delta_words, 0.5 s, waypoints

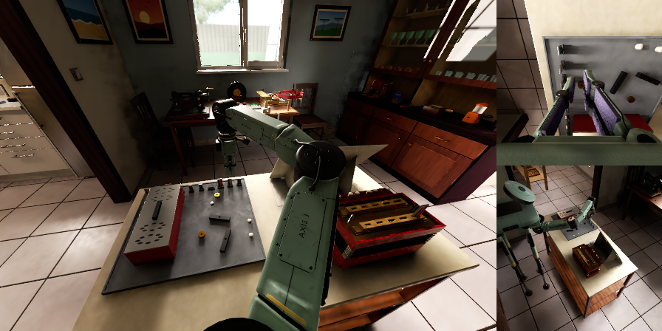R -77 419 563, 0 100 -1, 19 -1 -98, 14. Base. Camera 571, 0 58 82, 100 0 0

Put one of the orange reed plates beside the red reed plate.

R left 57 down 45 away 37 tipaway 1 B500500500
